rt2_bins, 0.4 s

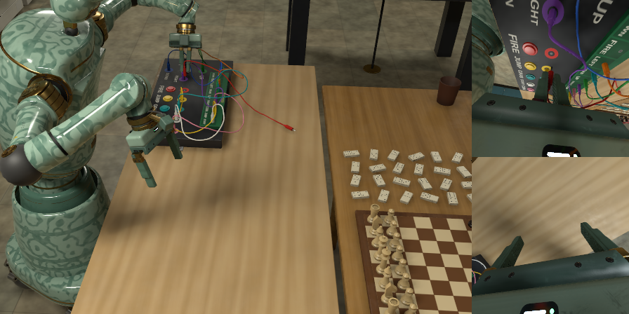R 489 -443 993, 32 -13 -94, -38 -92 -1, 110. L 439 273 875, 0 -51 -86, 100 0 0, 10. Base. Camera 716 -1503 1840, -4 80 -60, 100 6 1

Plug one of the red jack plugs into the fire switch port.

0 128 128 128 128 128 128 0 127 126 108 127 128 128 255 128 128 128
